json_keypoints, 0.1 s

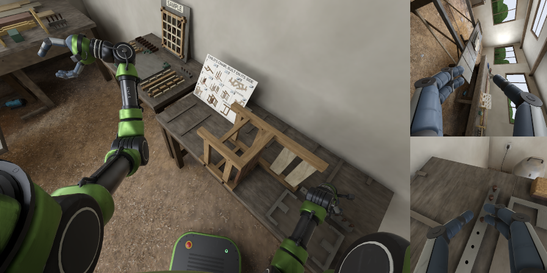R 371 -551 889, -14 -69 -71, -98 22 -2, 18, tips 0 -18 146, 12 17 146, -12 17 146. L 566 597 1363, -40 87 -27, 12 34 93, 51, tips 0 35 145, 12 -34 146, -12 -34 147. Base. Head 8 55. Camera 106 10 1700, 56 8 -82, 14 -99 0
{"right": {"points": [387.8, -468.7, 974.8, 389.9, -555.3, 889.6, 352.8, -547.2, 888.9], "thumb": [0.0, -18.1, 145.6], "index": [11.5, 17.3, 146.1], "middle": [-11.5, 16.6, 146.4]}, "left": {"points": [614.2, 491.7, 1395.0, 570.0, 608.9, 1395.8, 561.3, 584.3, 1329.3], "thumb": [0.0, 34.8, 145.5], "index": [11.5, -33.7, 146.5], "middle": [-11.5, -33.7, 146.9]}, "base": [0.0, 0.0, 0.000], "head": [0.139, 0.961]}

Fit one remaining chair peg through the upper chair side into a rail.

{"right": {"points": [384.0, -466.4, 949.9, 386.9, -553.3, 864.9, 349.3, -546.0, 864.8], "thumb": [0.0, -18.3, 145.9], "index": [11.5, 17.5, 146.2], "middle": [-11.5, 16.9, 146.5]}, "left": {"points": [614.1, 491.8, 1395.0, 570.0, 609.0, 1396.0, 561.2, 584.2, 1329.1], "index": [11.5, -34.0, 146.5], "middle": [-11.5, -33.6, 147.0]}}
